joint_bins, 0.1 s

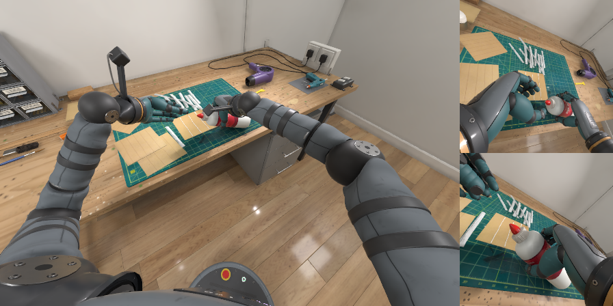R joints 85 -2 -89 54 -117 36 -144, 600 165 825, 18 27 -95, 80 52 30, 54, tips 16 12 124, 20 81 125, 4 81 125, -13 82 122, -28 79 109. L joints 24 51 2 121 48 -81 103, 510 262 915, 56 -66 -50, -61 -74 30, 42, tips 15 -18 124, 21 -75 125, 4 -75 125, -12 -76 122, -28 -78 109. Torso joints 575. Camera 130 19 1211, 62 14 -77, 21 -98 0

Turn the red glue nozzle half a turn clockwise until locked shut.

126 131 135 124 145 128 110 95 128 128 128 128 128 128 128 128 128 128 127 128 128 127 128 133 123 119 125 121 129 130 110 128 128 128 128 128 128 128 128 128 128 128 128 128 128 128 128
